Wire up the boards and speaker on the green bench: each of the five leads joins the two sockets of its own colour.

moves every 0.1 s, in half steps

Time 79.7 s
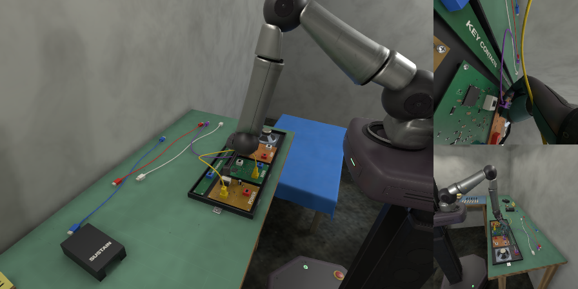C532 R530633451554568550432500573007t515531625i515563626m506543575r490540566l479539560e539509415

Rt500505500i501494500
Rt500505500i501494500
Rt500505500i501493500
Rt500504498i500494498m500500499
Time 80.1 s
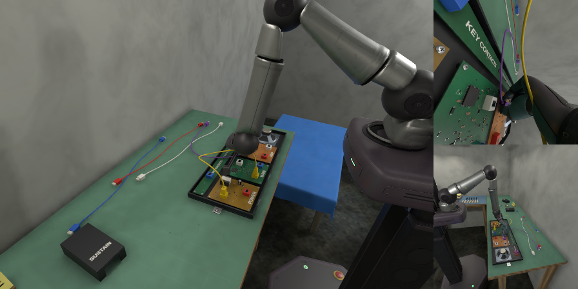C532 R530632451554568550432500573001t515535625i516558627m506543575r490540566l479539560e539509415

Rt501511496i502488495m500500497r500501498l500500498
Rt502516494i503484493r500500497
R501494501t501511496i502490496m500500497r500500497l501500497
R503486500t501509497i501491497m500500497r500500497
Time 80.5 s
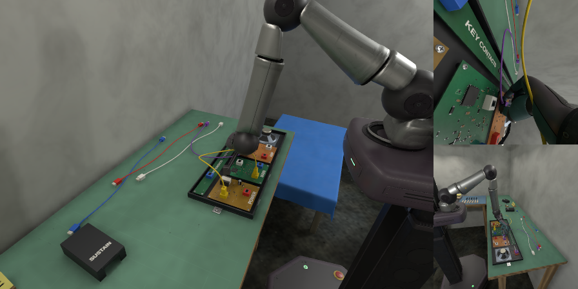C532 R530632451554568550432500573000t515535624i517557626m506544571r490540563l479539557e539509415

R503470500t501508498i501492497m500500497r500500497l501501498
R503450500i501492497m500500497r500500497l500500498
R503448500m500500497r500500497l500500498
R501464501m500500497l500500498
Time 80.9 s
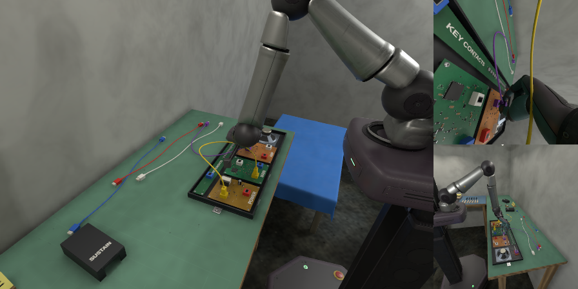C532 R530625451554568550432500573001t515535624i516558626m506544567r490540559l479540554e543502414

hold
Ri501491497m500500497r500501499l500501498
hold
hold
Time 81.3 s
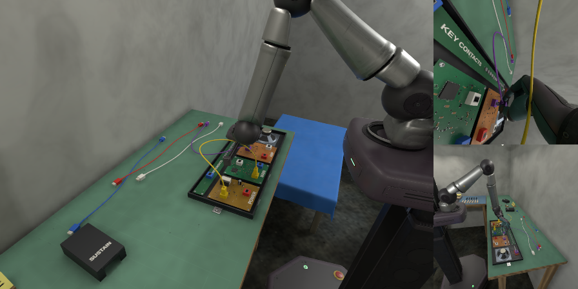C532 R530624451554568550432500573001t515535624i516557626m506544564r490541558l479541552e544501414

Rm500501499r499501499l500501499
hold
hold
R503498503
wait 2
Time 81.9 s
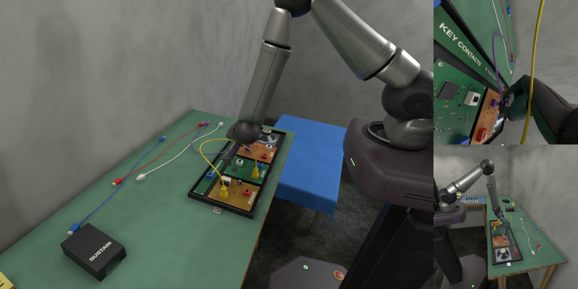C532 R530624451554568550432500573001t515535624i516557626m506545563r490542557l478542552e544501414

R503500500
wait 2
R503484500499498501500
R503462500496498504500
R504424502490498509500
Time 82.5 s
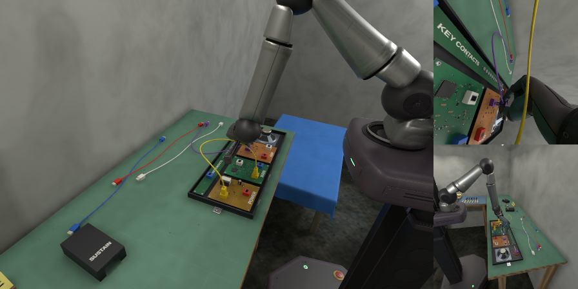C532 R530622451553569550432500573001t515535624i516557626m506545563r490542557l478542552e545498414

R507392505485496516500r500501499
R508376506479494522500
R510378507472494526500
R510400507465492530500t501510497i502489497
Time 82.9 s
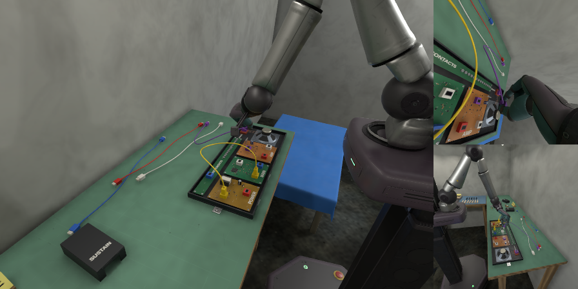C532 R530603452543580542430500571001t515535624i516557626m506545563r490542556l478542551e565479412

R509426510457490536500t501509497
R511450512453488541500t501508498i501491497
R512462513452488542500t501510497i501489496
R512472510455490539500t501512496i501487495
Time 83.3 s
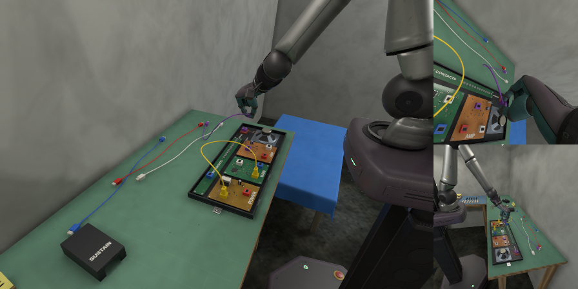C532 R531593453521595521425502566001t515535624i516557626m506545563r490542556l478542551e587467409

R511480509459490535500t501514495i502486494
R510490507462492530500t502516495i503484494m500500499
R511502506465492524500t502510497i502490497r500501499l500500499
R510512507469494520500t501508497i501492497
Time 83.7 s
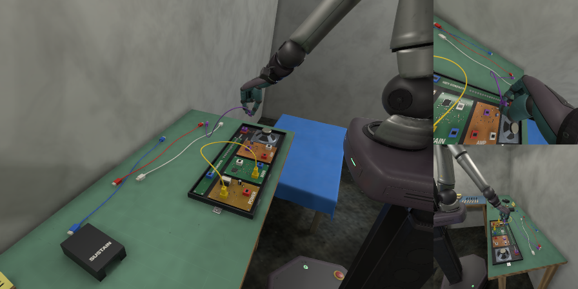C532 R532591453502600499421503561001t515535624i517557626m506545563r490543556l478542551e598466414

R507516507472494520500t501508498i500491497
R505518509474494519500l501500500
R507528510468494521500m500500501
R508546512458492528500
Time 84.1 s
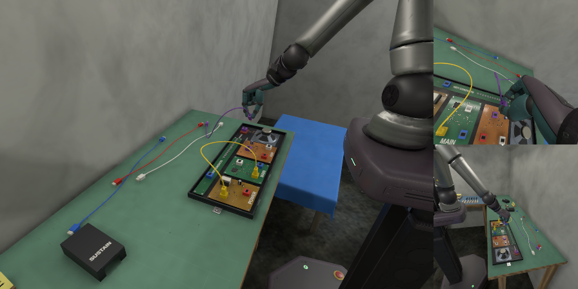C532 R532595454492598481418504557001t515535624i516557626m506545563r490543556l478542551e610473431

R511564515449490533500
R511572517445488537500
R511578515448490535500t501509497i502490496
R508580509456492529500i502491497l500500501
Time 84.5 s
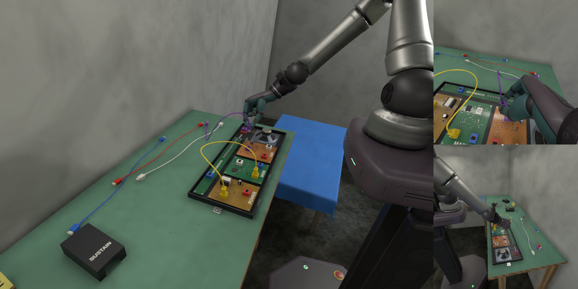C532 R533606456475584451414504551001t515535624i516557626m506545563r490543556l478542551e625496455

R507580505468494521500t501508497r500500501
R504576502481496512500t501509497i501490497
R503564500t501511497i501488496
R500548497t501508498i501491497r500500499
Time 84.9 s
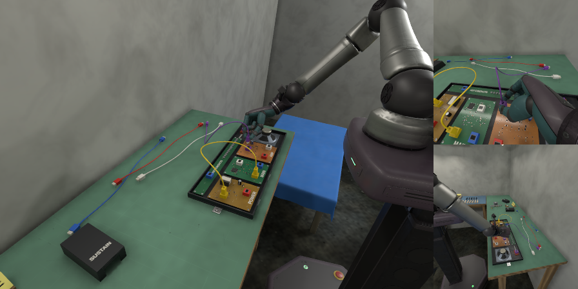C532 R534619456469573439412503547001t515535624i516557626m506545563r490543557l478542551e629514465

R500528497
hold
hold
hold
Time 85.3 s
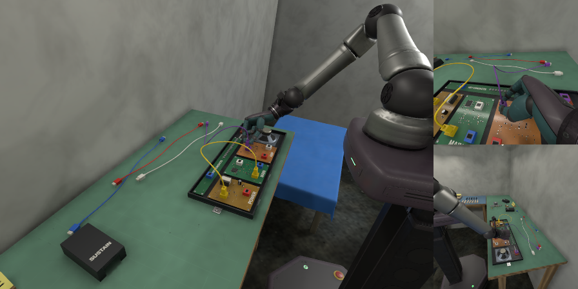C532 R534623456469573439412503548001t515535624i516557626m506545563r490543556l478542551e629518466

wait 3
R500498497
hold
hold
R500514497499500501500
R500526497501500501500t501507498i501492497r500500501
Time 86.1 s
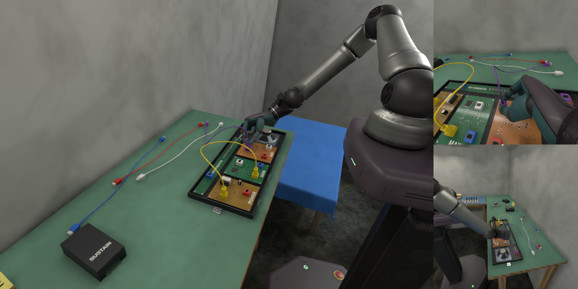C532 R533623456469573439412503548001t515535624i516557626m506545563r490543556l478542551e629518466

R500522497516500496500m500500501
R500508497534498487500i501493498r500499501l501499501
R500496494547498481500r500499501
R499494493552498477500m500499501
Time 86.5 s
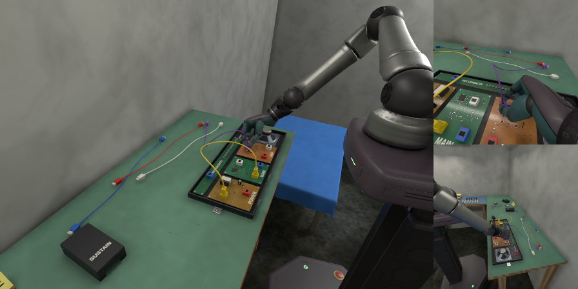C532 R533626456476585454412500547001t515535624i516558626m506545564r490542557l479541552e631519466

R499494493552498477500t501506499r500500501l500500501
R500494494553498478500
R499494493553496478500e496506504
R498496491553496478500
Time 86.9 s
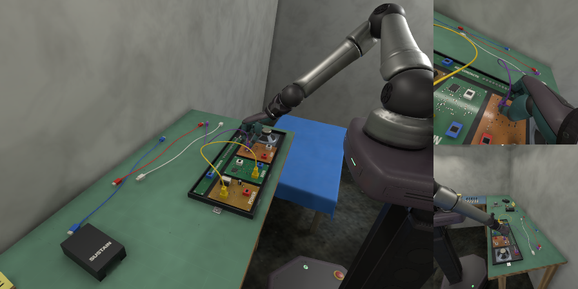C532 R534626456489598483411498545001t515534625i516557626m506544565r490542558l478541553e631518466

R496498490553498478500
R496496490550498481500
R499490493533498489500
R501486499514500495500
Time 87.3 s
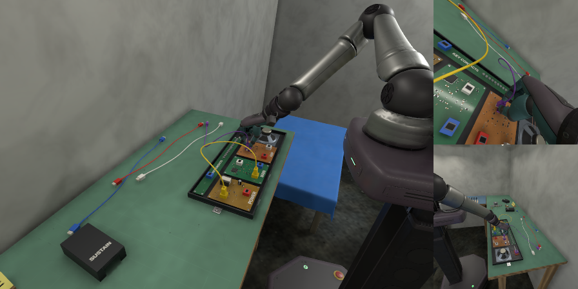C532 R533625456499600508410495543001t515534625i516557626m506544565r490542558l478541553e624518467

R505486509499500501500
R511488517490500504500t500508498m500500501
R512492522488500505500
R512496519491500505500
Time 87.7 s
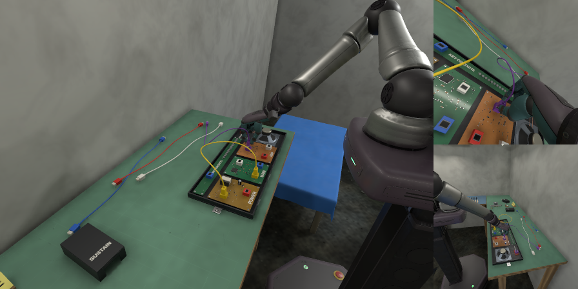C532 R535623459497600503410495543001t515535625i516557626m506544566r490542558l478541553e626515466

R508500512t501507498
hold
hold
hold
R501498501488504505500
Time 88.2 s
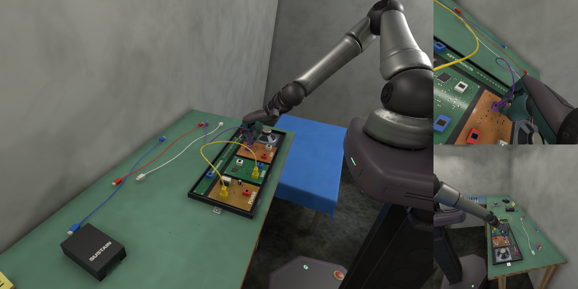C532 R535624460495600502410495543001t515534625i516557626m506544566r490542558l478541553e628515465

R501500504480506511500
R501504504480506511500
R501508501
R500508500
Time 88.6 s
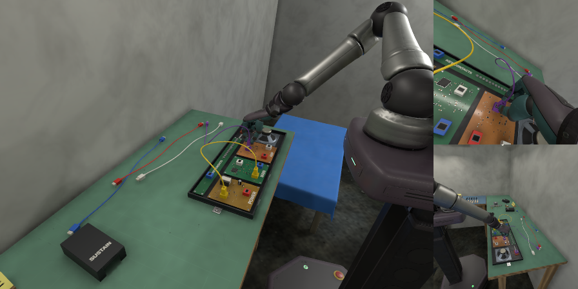C532 R535624460490599492412495547001t515534625i516557626m506544566r490542558l478541553e632517465

R499506499
R500504497
R503504497t501508497i502491497
R503504497t501510497i502490497m500501499
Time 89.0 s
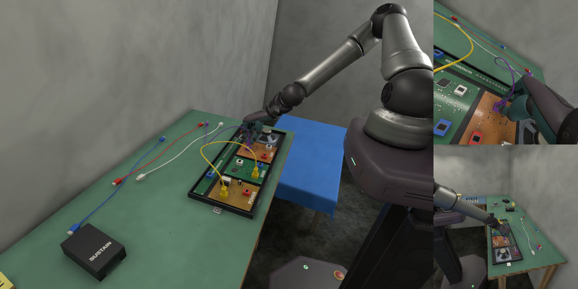C532 R535625460490599492412495547001t515535625i516557626m506544566r490542558l478541553e632518465

Rt501511497i502489496m500501498r500500499l500500499
R500504497t501512497i502488496r500501498l500501498
Rt501513496i502486495m500500498
hold
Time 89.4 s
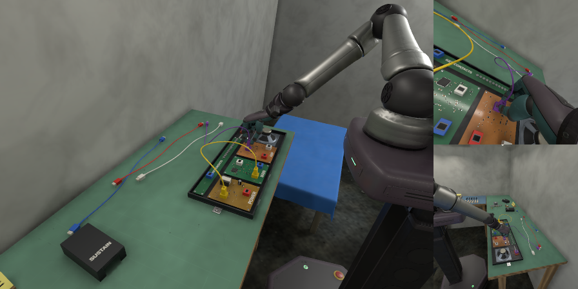C532 R535625460490599492412495547001t515535624i517557626m506545564r490543557l478542551e632518465

hold
hold
R500506497500502500500t502522491i503477490m500500501
R500510497500504500500t504533484i506466482l501500501
R499514496501502501500t505536482i507464479l501500500
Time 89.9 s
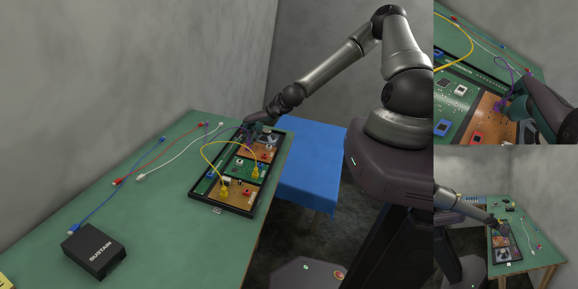C532 R535625460490599492412495547000t515536624i517557626m506545564r490543556l478542551e632519466

R499514496503492503500i507463478m500500499
R499516496501490501500t506535482
R499516499499494496500
R500516497497506494500
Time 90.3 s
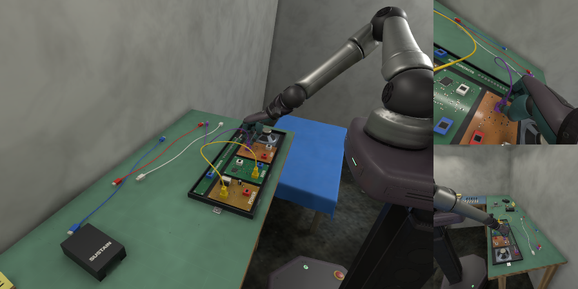C532 R535626459489599492410494544000t515537624i516557626m507545563r490543556l479542551e632519466

R501516499499518496500
R504516499500528497500
R507516499500532497500
R506514497499528499500
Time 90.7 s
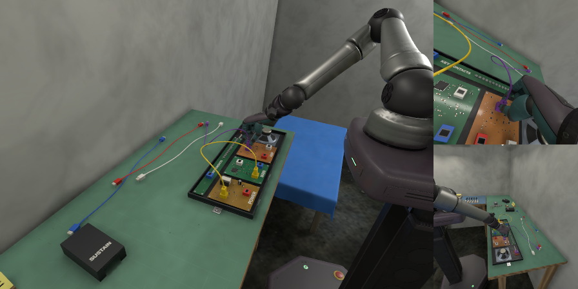C532 R535626459490599493417496555000t514537624i516557626m507545563r490543556l479542551e631521467

R506516497501518504500
R504514496503502506500
R503514497501486501500
R499514499500480497500
